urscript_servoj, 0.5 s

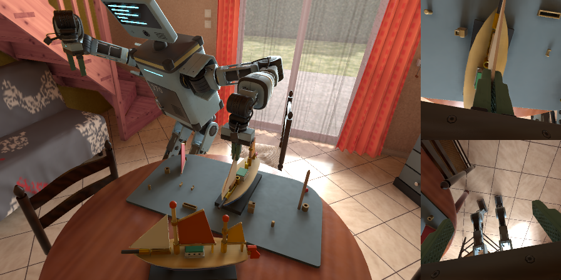R joints 134 24 -73 86 -72 115 -111, 476 -114 462, 0 0 -100, 0 -100 0, 110. L joints 81 120 -66 108 104 -80 8, 238 635 247, -1 -1 -100, 30 -95 0, 3. Torso joints 431. Base. Camera 858 1113 779, -61 -60 -51, -71 71 1
servoj([2.3344, 0.4140, -1.2726, 1.4985, -1.2575, 2.0114, -1.9402]) # right
rq_move(0) # right
servoj([1.4139, 2.0892, -1.1585, 1.8781, 1.8084, -1.4029, 0.1317]) # left
rq_move(249) # left
set_torso([0.431])
set_base([0.000, 0.000, 0.0000])

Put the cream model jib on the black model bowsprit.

servoj([1.4142, 2.0908, -1.1786, 1.8856, 1.8000, -1.3789, 0.1279]) # left
rq_move(255) # left
set_base([0.000, 0.000, 0.0001])
